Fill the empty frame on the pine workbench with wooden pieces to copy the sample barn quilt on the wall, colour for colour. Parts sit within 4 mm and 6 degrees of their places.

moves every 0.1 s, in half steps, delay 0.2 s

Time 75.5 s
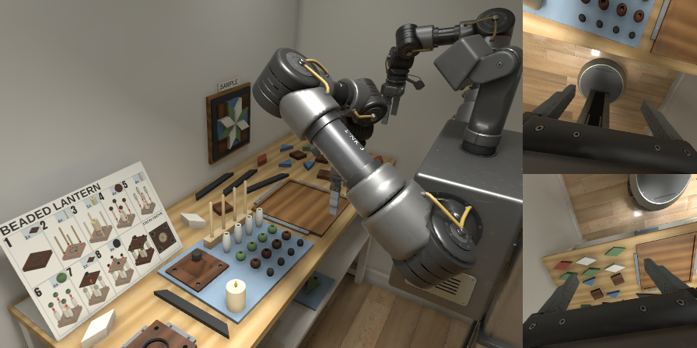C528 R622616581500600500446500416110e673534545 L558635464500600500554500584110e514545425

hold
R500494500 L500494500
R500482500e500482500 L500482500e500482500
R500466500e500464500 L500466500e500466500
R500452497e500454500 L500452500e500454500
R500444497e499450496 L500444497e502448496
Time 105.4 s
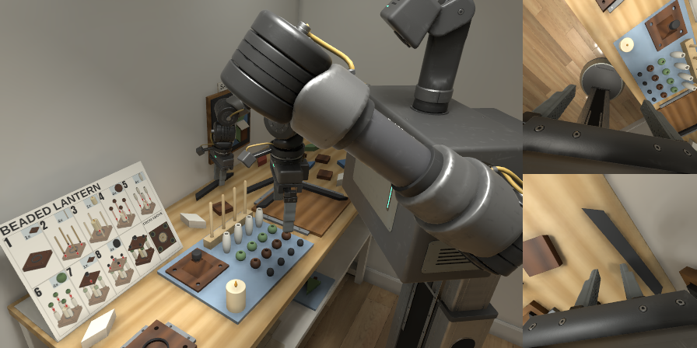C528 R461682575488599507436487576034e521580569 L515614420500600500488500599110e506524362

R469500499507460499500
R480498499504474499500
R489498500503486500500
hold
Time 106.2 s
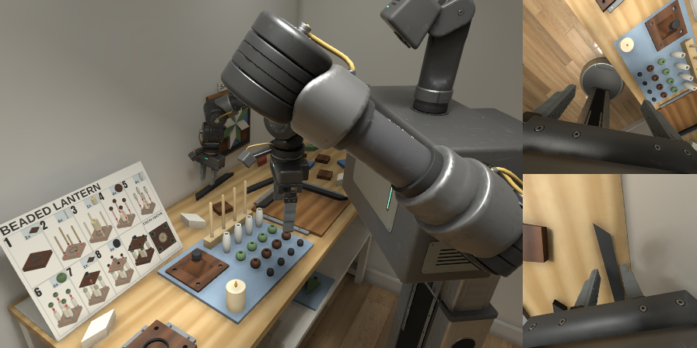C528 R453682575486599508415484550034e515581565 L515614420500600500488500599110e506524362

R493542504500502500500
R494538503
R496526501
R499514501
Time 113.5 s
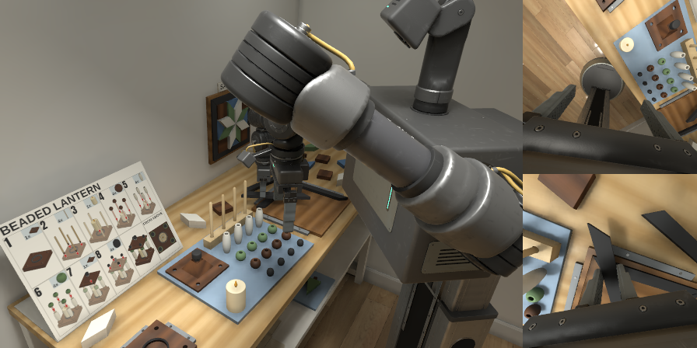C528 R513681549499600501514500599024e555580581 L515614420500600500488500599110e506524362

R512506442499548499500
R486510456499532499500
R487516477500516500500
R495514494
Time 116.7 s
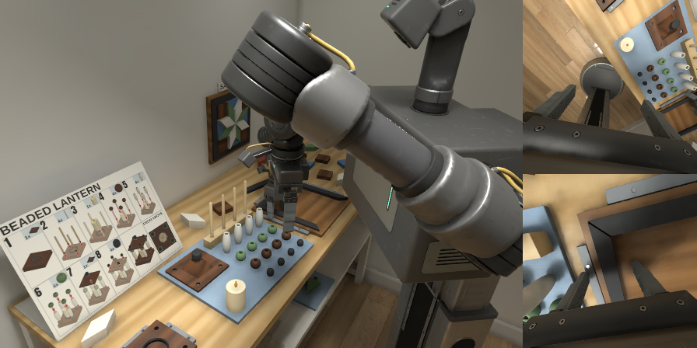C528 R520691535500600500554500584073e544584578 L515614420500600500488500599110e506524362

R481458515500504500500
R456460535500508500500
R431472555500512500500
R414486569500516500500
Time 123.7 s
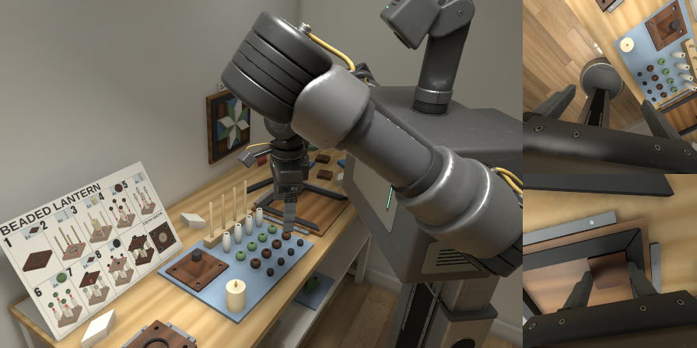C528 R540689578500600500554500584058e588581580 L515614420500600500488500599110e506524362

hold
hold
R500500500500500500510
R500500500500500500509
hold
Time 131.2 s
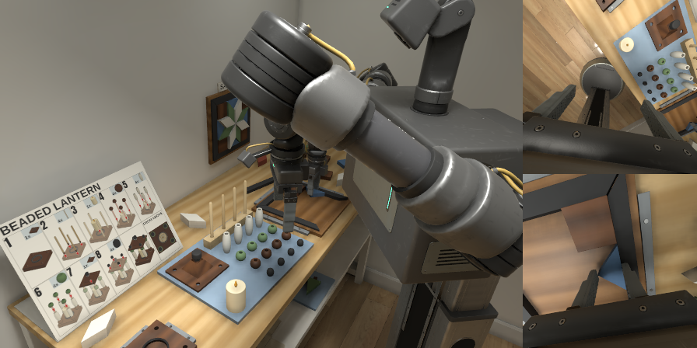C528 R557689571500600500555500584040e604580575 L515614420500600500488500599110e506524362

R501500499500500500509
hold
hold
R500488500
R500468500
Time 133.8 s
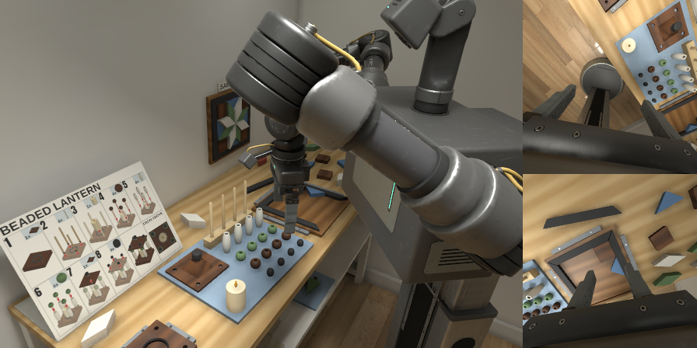C528 R538647584500600500570500572049e593553574 L516614417500600500484500599110e508524358

R497498497 B500500554
R499498499 B500500561
B500500567
R499500499 B500500572
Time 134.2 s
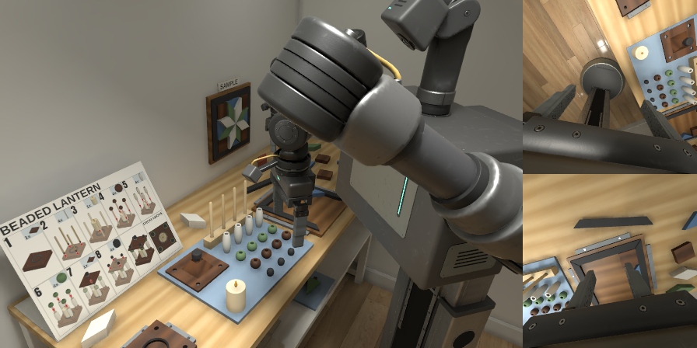C528 R513647573500600500557500582049e569553572 L518614404500600500468500595110e520524345

B500500575
L501500499 B500500578
B500500579
R501498499 L501500499 B500500578
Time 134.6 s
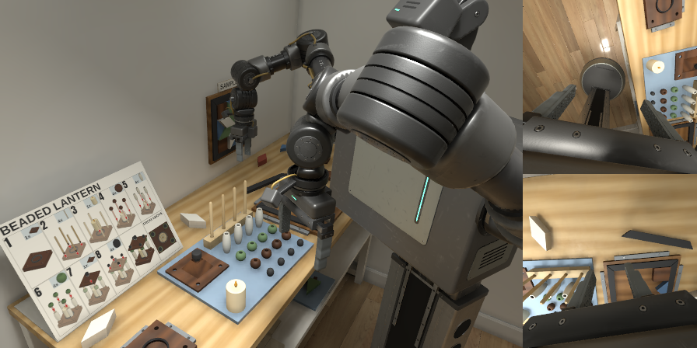C528 R481647550500600500537500593049e536553563 L524614387500600500448500585110e540524330

B500500575
B500500572
B500500567
B500500562
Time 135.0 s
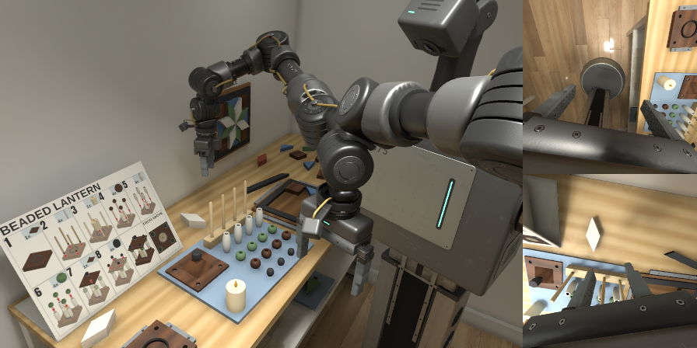C528 R456647521500600500515500599049e506553546 L535614372500600500429500571110e563524320

B500500554
R501500501 B500500544
B500500535
R501500504 B500500526
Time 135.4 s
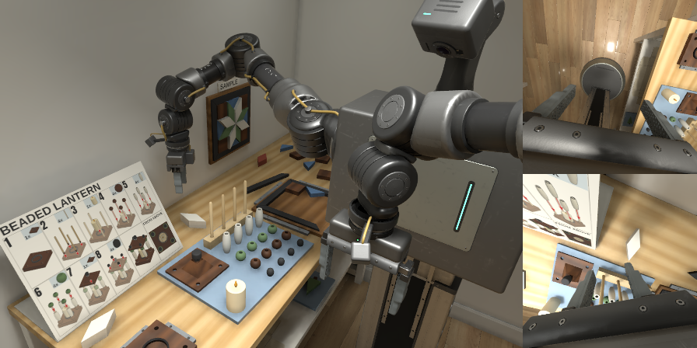C528 R442647497500600500498500600049e487553529 L545614363500600500419500558110e581524316

B500500515
R501500504 L499500501 B499500505
B493500500
B483500499
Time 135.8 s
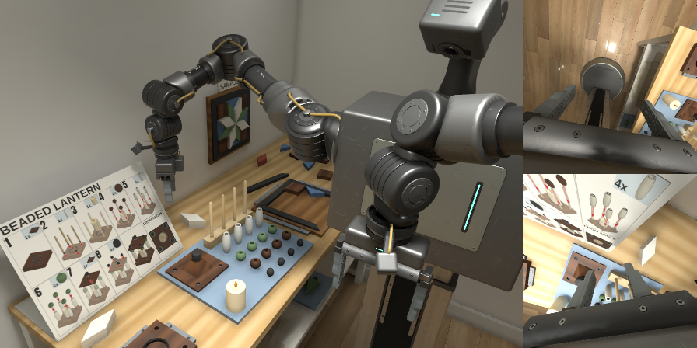C528 R438647489500600500493500600049e482553524 L548614360500600500416500554110e587524316

B472500499
B463500499
B454500500
B446500500
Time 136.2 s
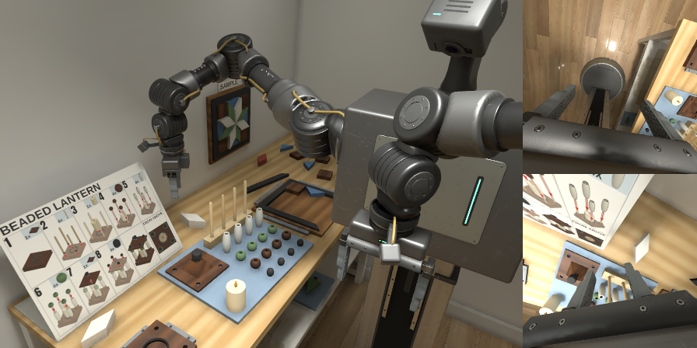C528 R444647498500600501493499600049e489553533 L554614370500600500416500554110e593524326

B440500500
B437500500
B435500500
B434500500
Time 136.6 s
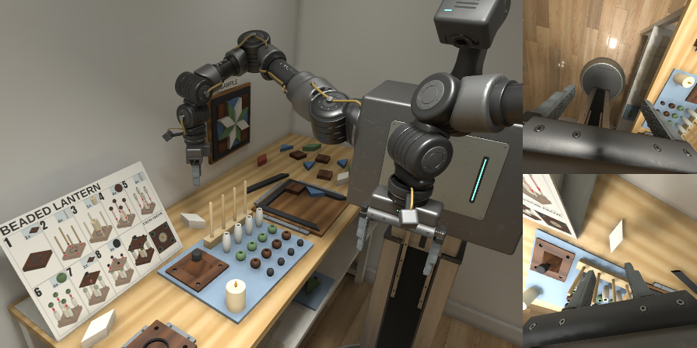C528 R456647517500600500493500600049e499553549 L566614388500600500416500554110e603524341

L500500500 B435500501
B438500501
B443500500
B450500500
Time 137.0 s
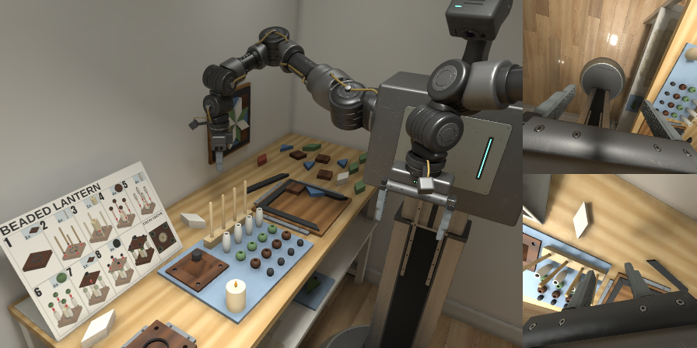C528 R473647544500600500493500600049e517553578 L583614416500600500416500554110e622524371

B458500500
B467500500
B478500500
B488500500
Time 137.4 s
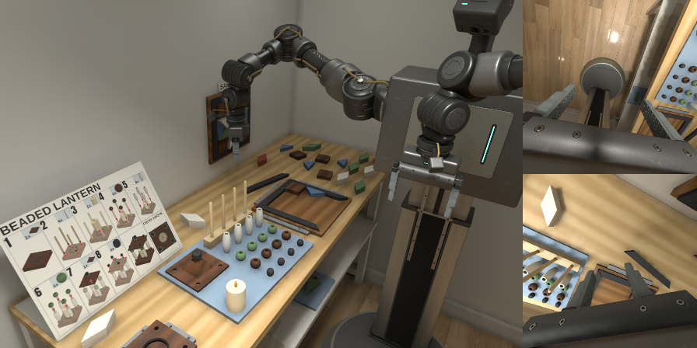C528 R484647561500600500493500600049e528553595 L594614432500600500416500554110e632524387

R497500494 B496500497
B500500489
B501500477
R501500504 B501500464
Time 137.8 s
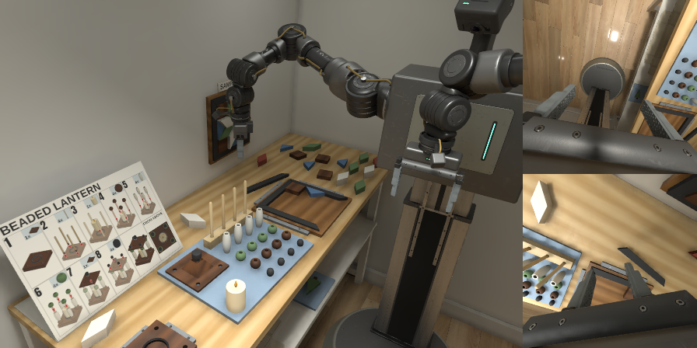C528 R486647565500600500494500600049e531553599 L594614435500600500416500555110e632524390

B500500453
R503500506 B500500444
B500500436
L500500500 B500500431
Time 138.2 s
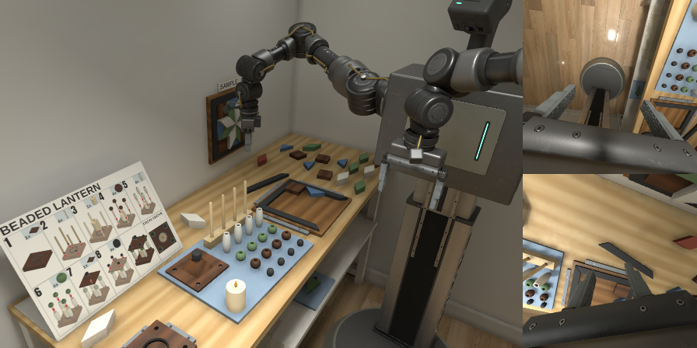C528 R497647586500600500508500600049e546553613 L586614442500600500425500566110e618524392

B500500427
R501500501 B500500424
R503500503 B500500424
B500500427
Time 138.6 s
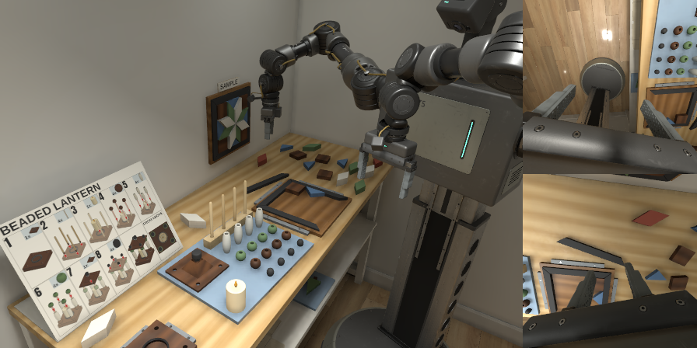C528 R520647616500600500530500595049e574553631 L575614456500600500441500581110e595524400

B500500432
R500498497 L500500497 B500500438
B500500446
B500500455
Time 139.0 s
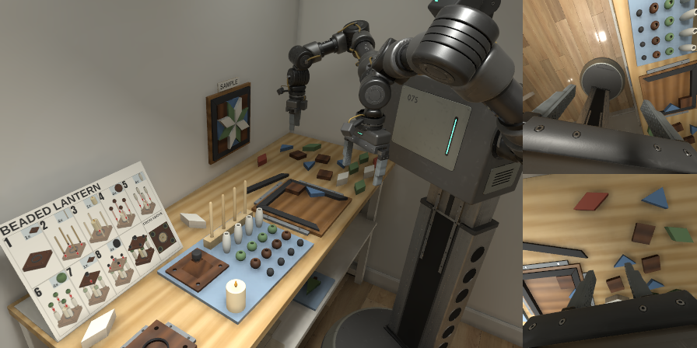C528 R544647637500600500547500588049e597553641 L568614469500600500457500590110e579524409

R499500499 B500500467
R497500497 B500500478
hold
R496498496 L499500496
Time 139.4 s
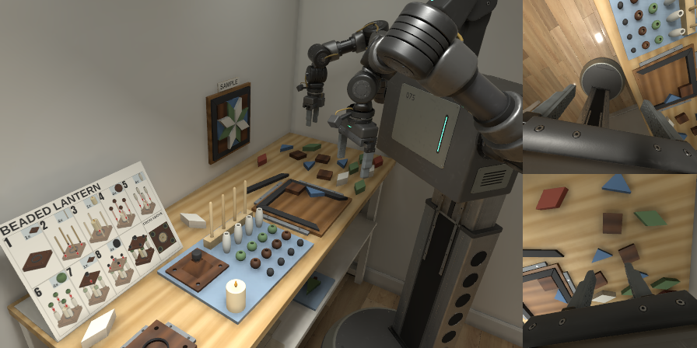C528 R563647648500600500558500581049e619553646 L565614479500600500469500595110e566524420

hold
hold
hold
hold
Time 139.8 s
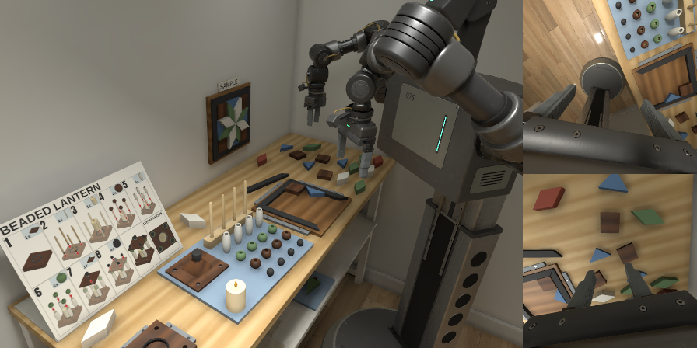C528 R563647648500600500559500581049e619553646 L564614479500600500470500595110e566524420

R495514507500504500524
R487530515500508500500
R478550523500512500500
R472564531500514500500
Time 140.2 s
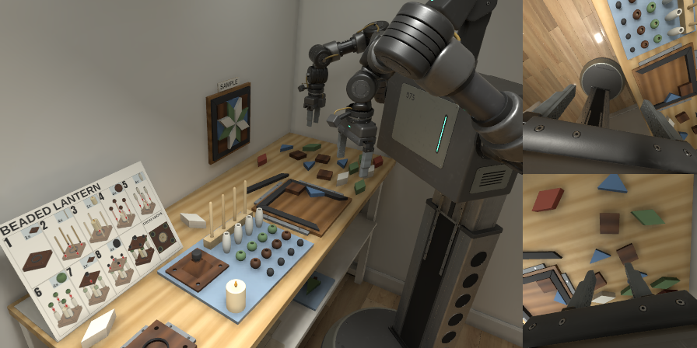C528 R561650649500600500561500580062e617554647 L565614479500600500470500595110e566524420

R467576538500518500500
R466580540500520500500
R469580537501518501500
R472576531501516501500
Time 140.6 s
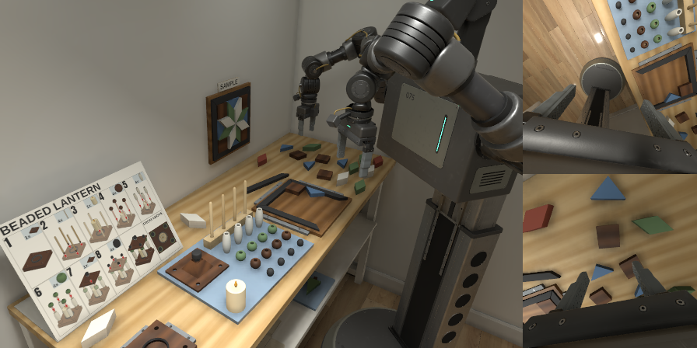C528 R555665656501600499570500572073e606562649 L564614479500600500470500595110e566524420

R479566522501512501500e462538503
R488552514
R495536507501504501500
R500522500
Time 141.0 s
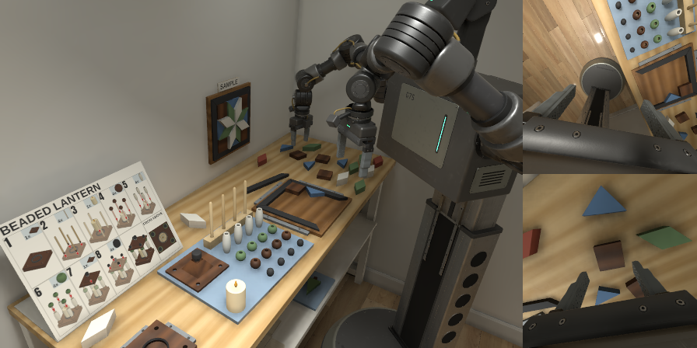C528 R551679661500600500576500565073e597569649 L564614479500600500469500595110e566524420

hold
hold
hold
R500500500
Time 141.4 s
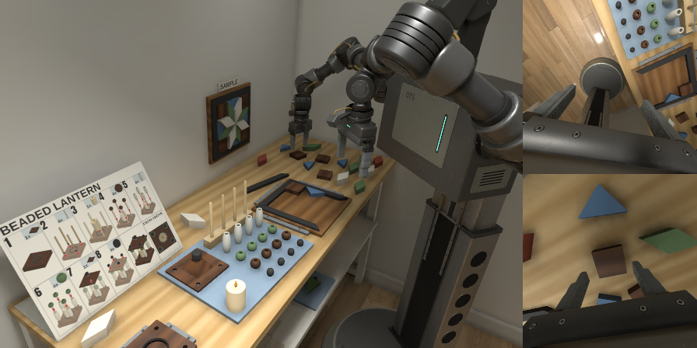C528 R551681661500600500576500565073e595570649 L565614479500600500470500595110e566524420

hold
R500508500
R500524500
R500536500
R499538501
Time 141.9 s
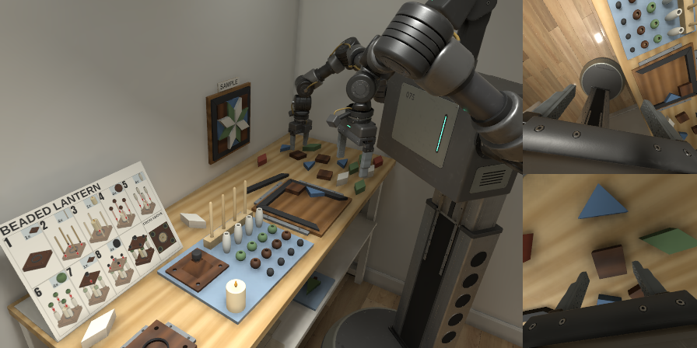C528 R551684662500600500576500565073e594571649 L565614479500600500470500595110e566524420

R501530501
R500518500
R503508500
R501502499500500500500
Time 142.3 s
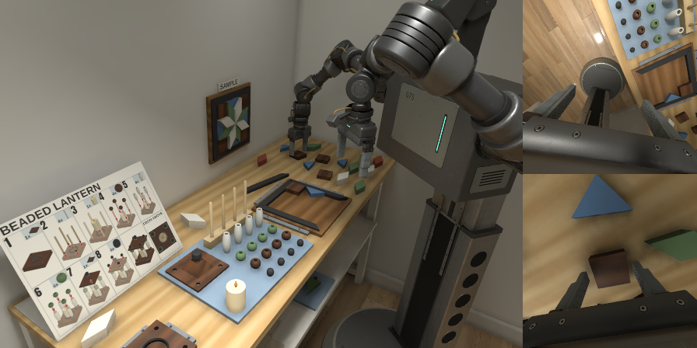C528 R550690662500600500576500565073e590573649 L564614479500600500470500595110e566524420

hold
hold
R500500500500500500460
R500500500500500500460
R500500500500500500460
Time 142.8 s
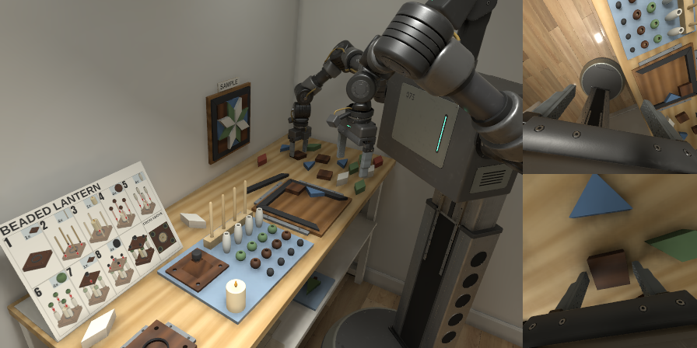C528 R551691662500600500576500565073e590574649 L564614479500600500470500595110e566524420

R500498500500500500460
R500496500500500500490
R500478497500500500490
R498458491500498500490
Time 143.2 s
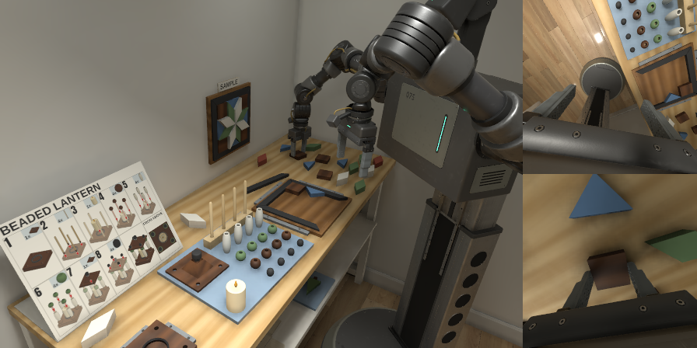C528 R551691662500600500576500565058e590574649 L565614479500600500470500595110e566524420

R493448466
R486454434500496500500
R476470406500492500500
R469488387499490499500e479514498
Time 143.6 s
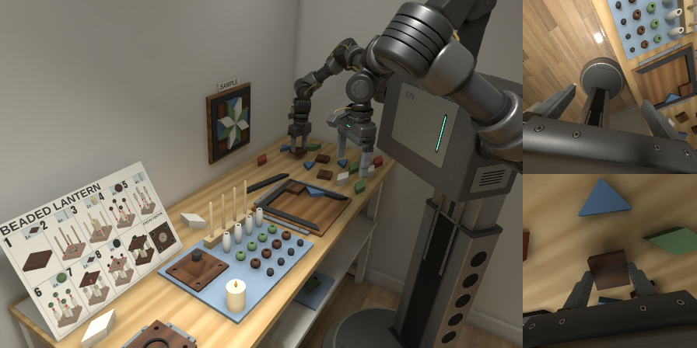C528 R550683657500600500576500565058e595570649 L565614479500600500470500595110e566524420

R468498380499492499500e466524496
R467500378500492500500
R470500378500490500500
R472500379499490499500
